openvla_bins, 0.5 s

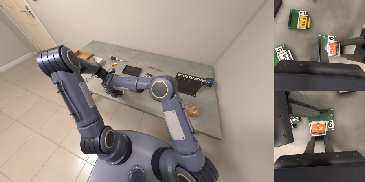R -154 33 728, 1 37 93, 100 5 -3, 26. L -157 -38 768, 54 52 66, -4 81 -59, 5. Camera 621, 0 -59 -80

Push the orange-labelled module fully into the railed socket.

127 128 127 127 128 128 60 128 127 127 128 128 128 41
